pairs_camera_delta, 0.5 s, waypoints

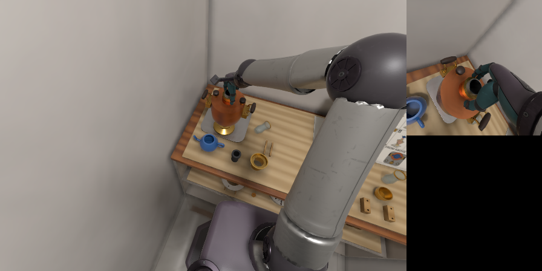R 112 -172 797, 1 53 85, -15 -84 52, 66, tips 15 6 125, 24 87 126, 6 87 126, -10 41 65, -22 40 58. Base. Camera 858, 0 -51 -86

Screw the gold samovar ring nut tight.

position x=+1 y=-4 z=-2 rotation rx=+0.6 ry=-15.3 rz=-24.3 grip=-1 thumb thumb_x=+0 thumb_y=+0 thumb_z=+0 index index_x=+0 index_y=+1 index_z=+0 middle middle_x=+0 middle_y=+0 middle_z=+0 ring ring_x=+0 ring_y=+0 ring_z=+1 little little_x=+1 little_y=-1 little_z=+2 | base forward=+0 left=+0 turn_left=+0.0
